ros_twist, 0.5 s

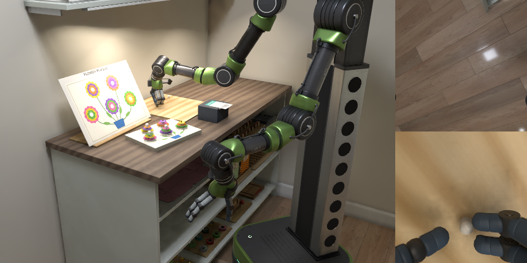R 468 -653 822, 0 0 -100, -13 99 0, 20, tips 0 -19 130, 12 18 131, -12 18 131. L 566 326 765, 32 -11 -94, -95 -7 -31, 126, tips 0 75 145, 12 -74 147, -12 -74 147. Base. Camera 1011 1373 1538, -33 -86 -39, -94 35 1

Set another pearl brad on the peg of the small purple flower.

right_twist: {linear: {x: 0.000, y: 0.002, z: -0.020}, angular: {x: 0.00, y: 0.00, z: 0.00}}
right_gripper: {position: 0.021}
right_thumb: {thumb_x: 0.000, thumb_y: 0.000, thumb_z: 0.000}
right_index: {index_x: 0.000, index_y: 0.000, index_z: 0.000}
right_middle: {middle_x: 0.000, middle_y: 0.000, middle_z: 0.000}
left_twist: {linear: {x: 0.000, y: 0.000, z: 0.000}, angular: {x: 0.00, y: 0.00, z: 0.00}}
left_gripper: {position: 0.126}
left_thumb: {thumb_x: 0.000, thumb_y: 0.000, thumb_z: 0.000}
left_index: {index_x: 0.000, index_y: 0.000, index_z: 0.000}
left_middle: {middle_x: 0.000, middle_y: 0.000, middle_z: 0.000}
cmd_vel: {linear: {x: 0.000, y: 0.000}, angular: {z: 0.000}}
